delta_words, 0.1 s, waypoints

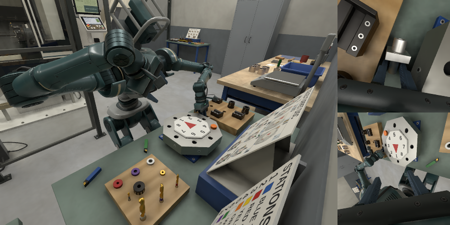R -24 205 487, 39 70 60, -42 71 -56, 62. L 240 525 800, 23 95 -23, -59 -6 -81, 28. Base. Camera 1350, 2 51 86, 100 -4 0

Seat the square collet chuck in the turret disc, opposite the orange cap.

R right 0 L right 2 down 4 near 1 tipaway 0 B499500500
